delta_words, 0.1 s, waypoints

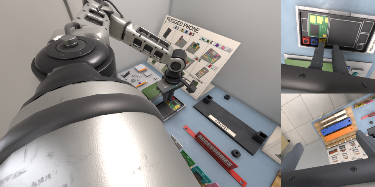R 333 -15 -256, 0 100 0, -40 0 92, 110. L 126 448 358, 1 100 0, -87 1 -50, 17. Base. Head 66 49. Camera 506, 0 76 65, 100 0 0

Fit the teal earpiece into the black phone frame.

R right 0 L left 84 away 21 cw 12 B501500500 E499500
